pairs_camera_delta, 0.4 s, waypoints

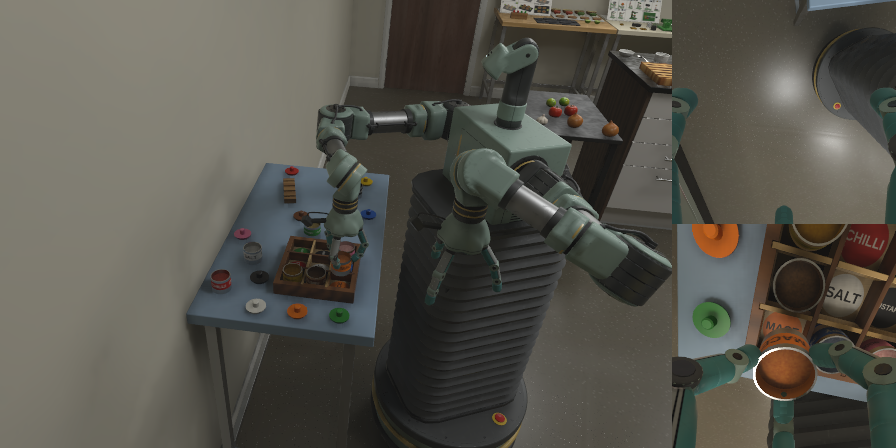R 14 84 1281, -4 82 57, 40 -51 77, 45, tips 0 -30 146, 27 16 146, -26 15 146. L 233 107 998, -4 82 57, -29 -55 78, 142, tips 0 82 147, 71 -41 147, -71 -41 147. Base. Camera 908, 4 -82 -57

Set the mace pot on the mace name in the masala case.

R: position x=+0 y=+3 z=-3 rotation rx=-0.3 ry=-0.1 rz=+0.2 grip=-15 thumb thumb_x=+0 thumb_y=+14 thumb_z=-5 index index_x=-18 index_y=-11 index_z=-8 middle middle_x=+17 middle_y=-10 middle_z=-7 | L: position x=+0 y=-1 z=+1 rotation rx=-0.1 ry=+0.0 rz=+0.0 | base forward=+0 left=+0 turn_left=+0.0
